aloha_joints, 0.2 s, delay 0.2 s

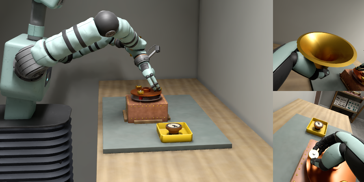R joints 127 38 -110 93 -125 113 -34, 566 -121 980, 46 2 -89, -16 -98 -10, 15, tips 11 25 103, 21 55 105, 6 52 103. L joints 17 75 13 106 140 -57 50, 497 304 1079, 0 -95 -31, -100 0 0, 27, tips 13 -19 105, 20 -58 105, 5 -60 105. Torso joints 186. Base. Camera 349 -1661 1363, 8 97 -25, 100 -9 -1
[0.295, 1.306, 0.235, 1.853, 2.447, -0.989, 0.879, 0.34, 0.013, -0.019, 0.105, 0.020, -0.058, 0.105, 0.005, -0.060, 0.105, 2.213, 0.665, -1.917, 1.624, -2.184, 1.973, -0.596, 0.19, 0.011, 0.025, 0.103, 0.021, 0.055, 0.105, 0.006, 0.052, 0.103, 0.186, 0.000, 0.000, 0.000]

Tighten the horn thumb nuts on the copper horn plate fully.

[0.298, 1.306, 0.232, 1.851, 2.447, -0.989, 0.879, 0.15, 0.014, -0.032, 0.102, 0.019, -0.052, 0.104, 0.005, -0.054, 0.104, 2.204, 0.599, -1.929, 1.499, -2.133, 2.063, -0.558, 0.00, 0.019, 0.064, 0.080, 0.016, 0.030, 0.093, 0.004, 0.035, 0.095, 0.186, 0.000, 0.000, 0.000]
